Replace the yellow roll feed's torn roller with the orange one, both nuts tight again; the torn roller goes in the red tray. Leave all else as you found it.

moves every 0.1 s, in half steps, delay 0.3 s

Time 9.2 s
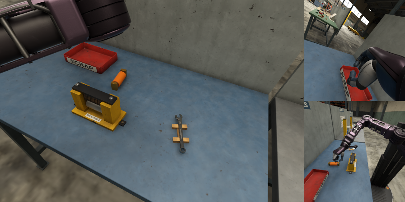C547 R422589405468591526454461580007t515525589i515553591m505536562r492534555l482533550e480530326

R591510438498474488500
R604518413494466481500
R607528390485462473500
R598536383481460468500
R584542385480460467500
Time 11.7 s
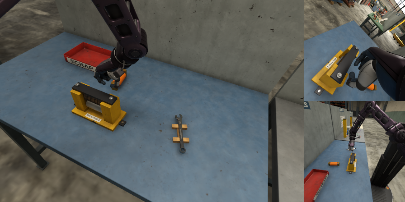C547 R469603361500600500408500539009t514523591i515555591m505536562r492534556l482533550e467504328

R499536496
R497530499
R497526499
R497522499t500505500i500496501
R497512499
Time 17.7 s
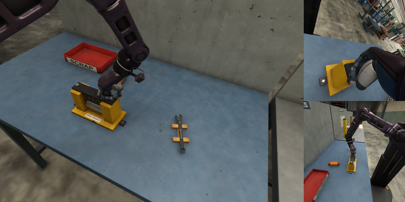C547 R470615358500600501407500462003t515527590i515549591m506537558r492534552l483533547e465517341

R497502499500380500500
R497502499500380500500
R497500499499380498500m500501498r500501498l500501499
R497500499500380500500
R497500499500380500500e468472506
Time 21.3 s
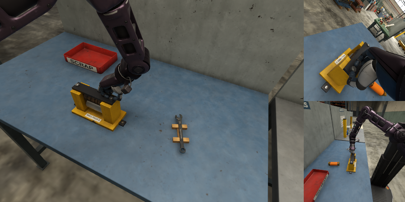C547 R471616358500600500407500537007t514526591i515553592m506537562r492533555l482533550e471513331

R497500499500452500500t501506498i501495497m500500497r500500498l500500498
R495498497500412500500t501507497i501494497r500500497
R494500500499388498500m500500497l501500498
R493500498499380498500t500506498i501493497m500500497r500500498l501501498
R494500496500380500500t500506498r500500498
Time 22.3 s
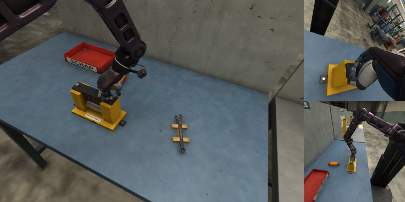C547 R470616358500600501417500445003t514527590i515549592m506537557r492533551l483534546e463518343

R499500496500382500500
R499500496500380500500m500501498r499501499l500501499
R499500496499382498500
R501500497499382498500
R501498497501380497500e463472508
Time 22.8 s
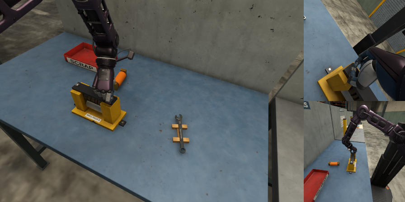C547 R470616357500600500503500400003t514527590i515549592m506537554r492533549l482534544e456515348

R501498497500388500500t501505498i501495498r500501499
R497500499500428500500t500502499i500499499r500501500
R497500499500480500500t500499500i500501500r500499500
R498500501502542499500t500496500i500503500r500499500
R497500499500588500500
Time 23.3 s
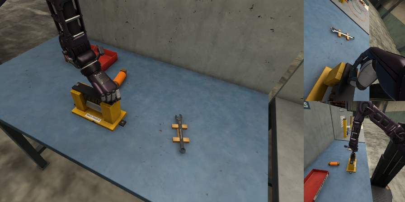C547 R471616357500600500586500449004t515527590i515548592m506538552r491534548l482535543e447508350

R496500499500614500500t500498500
R494500500501620502500t500501500i500503500m500499503r500500502l500500501
R494498500501620502500m500499506r500501504l500499503
R496500499501618502500m500498506r500500504l500499502
R496500501501618502500m500500506l500499504e538532487
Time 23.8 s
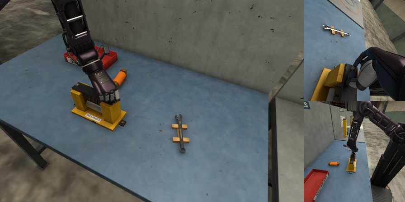C547 R471616357501600500563500422008t515524590i515551592m506538552r492534548l482535543e450510350

R496500501501620502500i499500500r500500502
R496498501501618502500r500500502l501499503
R498498501500618500500
R499498503500618500500r500500502
R499500503501618502500l500500501
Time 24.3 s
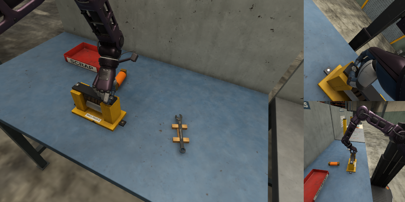C547 R470616357500600501468501405008t515525590i515554592m506536560r492534552l482533547e458516348

R499500503501620502500m499500501
R500498500501620502500r500500501e533484449
R499498498500618500500
R499498498500612500500t500504500i501495500m500500501
R499498498500572500500
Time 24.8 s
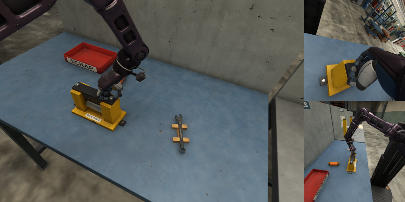C547 R471616358500600500403500477008t515525590i515554592m506537561r492534555l482533549e465517341

Ri501495500
Rt500498500i500499499
Rt500501499i500497498m500500499r500500499
Rt501504498i501495497m500500497r500500498l500500498
Rt501506497i501494497l501500498
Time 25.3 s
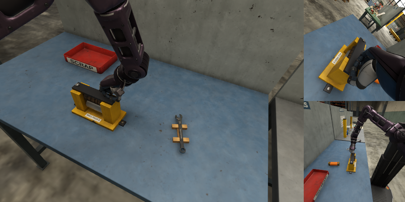C547 R471616358500600500412500548003t515528591i515551592m505537562r492534555l482533550e471513330

Rm500500497r500500497
R496498499502476499500t500506497i501494497m500500497l501501498
R494498500502434499500r500500498
R493498498499398498500m500500497r500500498l500500498
R493498498499382498500r500500498l500500498
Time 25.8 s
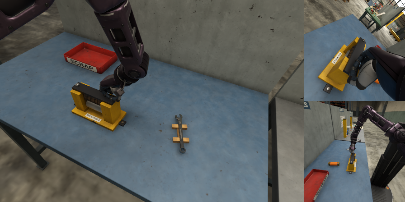C547 R471616358500600500412500547003t515528590i515549591m505537559r492534553l483533548e471513330

R493498498499380498500
R494498496500380500500m500500498r500500498l500500498
R494498496499382498500
R496498495499382498500
R496498495499382498500t501507497m500501498r500501499l500501499
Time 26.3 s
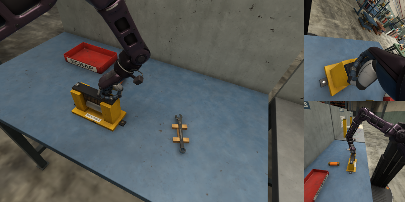C547 R471616358500600501404500471003t515527590i516549591m505537556r492534550l482533545e465517341

R496498495499380498500
R499498496499380498500e475484513
R499498496500380500500
R501498496500382500500i501494498r499501499l500501500
R501498496499382498500
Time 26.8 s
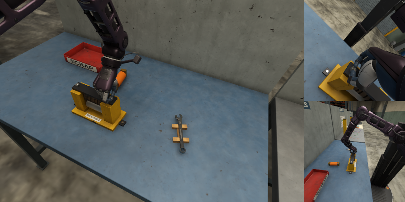C547 R470616357500600501473501404003t515527590i516549591m505538553r492534548l482534543e457516348

R501498497499382498500
R502498499499382498500e458474512
R499498498500406500500t500504499i500497499
Rt501500500i500500499
R497500499502510499500t500498500i500502500
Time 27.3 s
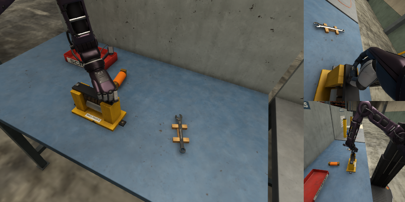C547 R471616357500600500568500426003t515527590i516549592m505538553r491535547l482535543e449509351

R497500499502568499500t500496500i500503500
R496500499500604500500
R496500501501620502500
R494500500501622502500t500501500i500502500m500499504r500500502l500499502
R494500500501622502500m500500505r500499503l500499503
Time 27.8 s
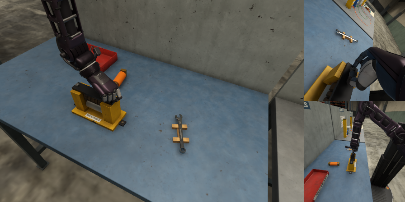C547 R471615356501600501583500444006t515525590i516551592m505538553r491535547l482535543e446508351

R494500500501620502500m500500505r501498504l500498504
R496500501501620502500i499501499m500500505r500499505l500499502e539530485
R497498503501620502500m500500504l501498503
R499498503501620502500m500499504l501499502
R498498501501620502500m500500502r500500502
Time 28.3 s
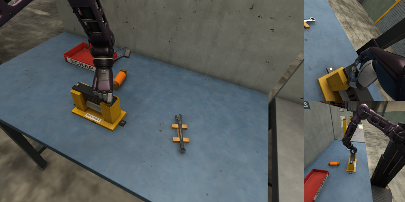C547 R470616357501600500496500400008t515525590i515554592m505537557r491534550l481534546e455515350

R498500501500620500500
R498500501500618500500l500501501
R501498502500620500500
R500498500503620501500
R500498500503620501500
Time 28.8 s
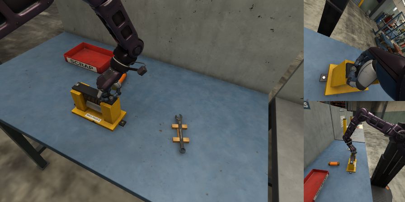C547 R470616358500600500413500451008t515525590i515554591m505537562r491534555l482532549e463518344

R499498498500594500500t500504500i501496500m500500501
R499498498500550500500
Rt500504500i501496500
Rt500498500i500496500
R496498499500472500500t500499500i500499500
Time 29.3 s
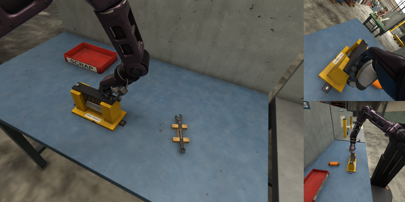C547 R471616358500600500411500545007t515525590i515554591m505537562r491534555l482533550e470513332

R494498500500430500500t500502498i500497498m500500498r500500499l500500499
R494500500499396498500t501505497i501495497m500500497r500500497l501500498
R494500500499382498500t500505497
R495500497499380498500t500507498i501494498m500500497l501500498
R494500496500380500500m500500497r500500498l500500498
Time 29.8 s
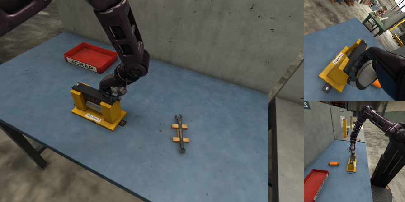C547 R471615358500600501405500533004t515527590i515550592m505537562r491534555l482533549e469513334

R494500496500378500500r500500498
R494500496499380498500m500500497r500500498l500500498
R497500497499380498500t501507497r500500498e473496522
R497500497499380498500
R497500497500378500500m500500498r500501498l500501498
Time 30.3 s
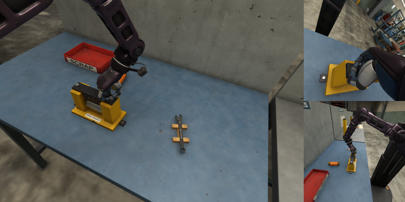C547 R470615358500600501422500437003t515527590i515549591m505537557r492534551l482533546e461518345

R499500496499380498500
R499500496499380498500
R499498496499380498500m500501498r500501499l500501499
R501498497500380500500e461470509
R501498497500380500500
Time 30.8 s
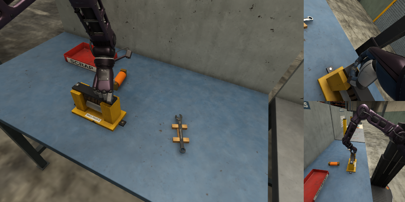C547 R471616357500600501513501401003t515527590i515549591m505537554r492534549l482534544e454514350

R499500498500406500500t500503499i500497499
R497500497500450500500t501500500i500500501m500499501
R497500499500510500500t500498500i500502500
R499500498502568499500t500497500i500503500e529514492
R497500499500604500500i500502499
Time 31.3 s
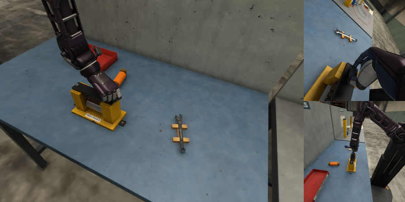C547 R471615357500600500589500454003t515527590i515549591m505538552r492535548l482535543e444507352

R496500499501618502500
R494500500501620502500
R494500502501620502500
R494500502501620502500
R496498501501620502500t500501500i500501500m500500503r500500502l500500501
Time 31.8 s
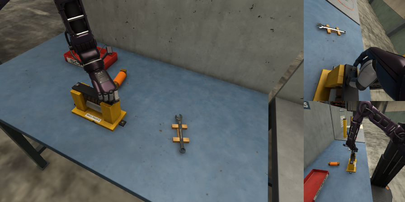C547 R471616357501600501555500417007t515524590i515552591m505537553r492535548l482535543e449510351

R496498501500618500500t499501500m500500505r500498503l501498505
R496498501501618502500i499502500m500499506r500499505l500499504
R498500501501618502500m500500505l500499502
R501500502501618502500r500500503l500500501e536506469
R501498502500618500500l500500501
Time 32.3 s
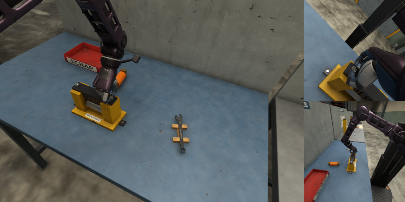C547 R470615357501600500458501409007t515525590i515553591m505537556r492535549l482534544e457516349

R498498501500620500500m500500501r500500502
R500498500500620500500m500500501l500500501
R500498500503618501500m500500501l501499502
R499498498502592499500i500496500m500500501r500500501l501499502
R497498497500550500500
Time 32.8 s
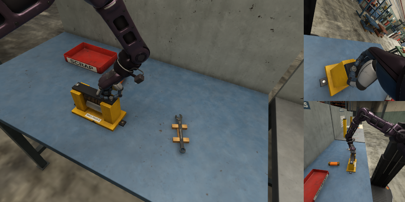C547 R471616358500600500401500487008t514525590i515554591m505537561r492534554l482533548e465516341

Ri500495500
R496500501i500495500
Ri500499500
Rt500502499i500499499
Rt501505498i501497497m500500498r500500498l500501498
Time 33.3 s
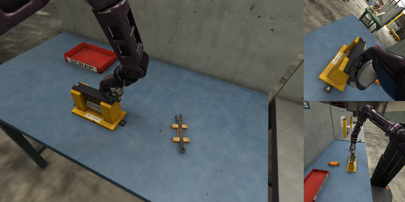C547 R471615358500600500412500548006t514525590i515551592m505536562r492534555l482532550e469512332

Rt501507498i501494497m500500497l500500498
Rt501505498r500500497
R496498499500476500500t500506498i501494498m500500497l501500498
R496498499502434499500i501493497m500500497r500500498
R496500499500398500500r500500498l501501498
R496500499499382498500m500500497r500500498l500500498
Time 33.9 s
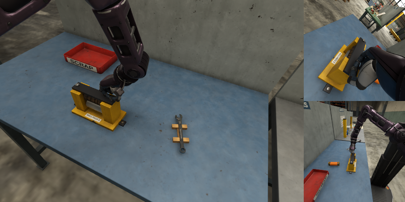C547 R471616358500600500411500546003t515527590i515549591m506536559r492534553l482533548e469512332

R495500497499380498500
R495500497499380498500m500500498r500500498l500500498
R495498497499382498500
R497498497499382498500t501506497m500501498r500501498l500501499
R497500497500382500500
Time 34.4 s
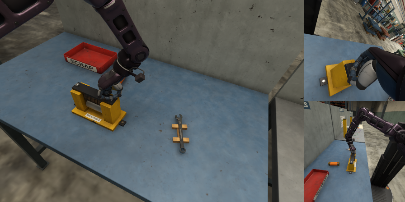C547 R470616358500600501408500462002t514528590i515549591m506537555r492534550l482533545e464517343

R497500497500382500500
R499498496499382498500
R499498496499380498500r499501499l500501499e470476510
R499498496499382498500
R501498497499382498500
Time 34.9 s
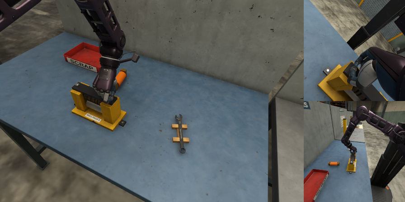C547 R470616357500600501483501401003t515528590i515548591m506538553r492534548l482534544e456516349

R501498497501380497500
R502498499501380497500e450476515
R499498498500406500500t500503499i501497499
R497500499498450501500t501500500i500499500
R500500500500510500500t500498500i500502500
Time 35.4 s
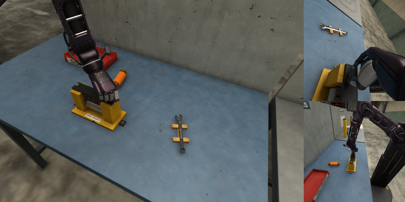C547 R471615357501600501575500433003t515527590i515548591m506538553r491535548l482535543e447509352

R498500501502564499500t500497500i500503500
R496500499502602499500
R494500500501616502500
R496500499499622503500t499501500i499502500m500499503r500499502l500499503
R496500499499622503500m500499506r500499505
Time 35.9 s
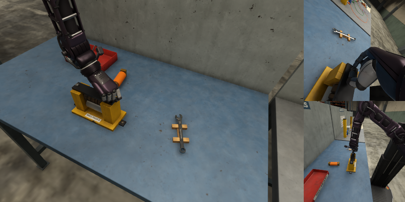C547 R471615357501600501578500437007t515525590i515551592m506538553r491535548l482535543e444507353

R494500500501622502500t500501500m500499506
R494498502501622502500m500500505l501499504
R496498501501620502500m500500503r500499502
R498500501501620502500m500500503r500500502l500499503e537522479
R499500503500620500500
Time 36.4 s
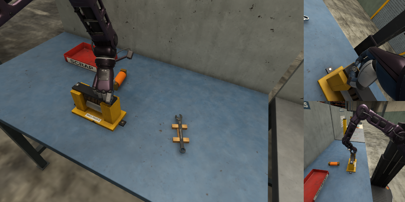C547 R470616357500600501487501401007t515525590i515553592m506536559r491534552l482534546e454514351

R498498501500620500500r500500502l500500501
R500498500500622500500r500500501
R500498500501620502500
R500498500503620501500
R500498500502622499500
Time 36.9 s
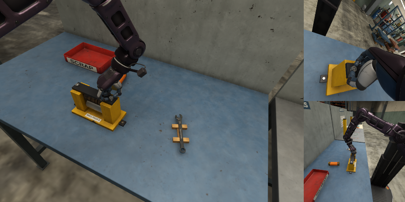C547 R470616358500600500408500460007t515525590i515553592m506536562r491534555l482533549e461518345

R499498498500600500500t500504500i501495500
R497498499500556500500r500500501
Ri501495500
Rt500499500i500499499
R496500501500476500500t500501499i500497498m500500499r500500499
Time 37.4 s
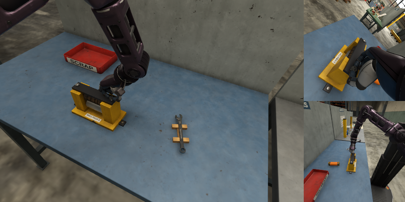C547 R471615358500600500413500550004t515527590i515551592m506536562r491534555l482533549e468513334

R496500499500434500500t500505497i500495497m500500497r500500497l500500498
R496500499500398500500t500506497i501494497l501500498
R494500500499382498500t500507497i501493497m500500497
R495500497499378498500m500500497r500500498l501501498
R494498496499378498500r500500498
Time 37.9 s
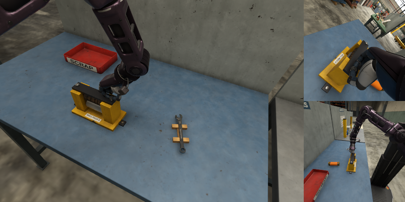C547 R471616358500600501404500527003t515527590i515549591m506536560r491534554l482533549e468513336

R494498496500378500500m500500497r500500498l500500498
R497498497499380498500r500500498l500500498
R497500497499380498500
R497500497499380498500m500500498r500500498l500500498
R499498496499380498500
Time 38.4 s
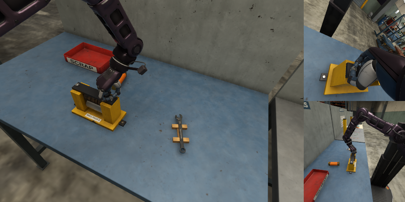C547 R470616358500600501427500432002t515528590i515549591m506536556r492534551l482533546e460518346

R499498496499380498500e472476510
R499498496499378498500m500501499r500501499l500501499
R501498497499380498500
R501498497499382498500
R502498499499384498500
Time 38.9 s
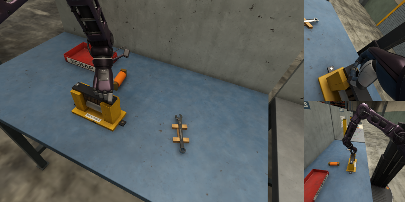C547 R470615357500600501521500402002t515528590i515549591m506536554r492534549l482533544e452513351

R499498498500402500500t501504499i501497499
R497500499500444500500t500501500i500499500
R499500498500498500500t500498500i500502500
R500498500502554499500t499496500i499503499e530510490
R497500499502594499500
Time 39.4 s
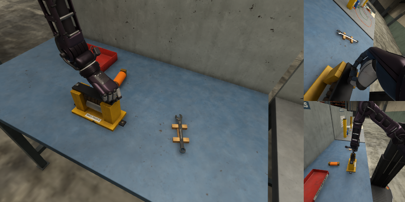C547 R471615357500600500590500457003t515528590i515549592m506537553r492534548l482534543e441507354

R496500499501614502500
R494500500499618503500t501501500i500502500m500499503r500500502l500500501
R494500500499618503500m500499505r500499502l500500502
R494500500501618502500m500500505r500499505l500499503
R496500501501620502500m500500505l501499505
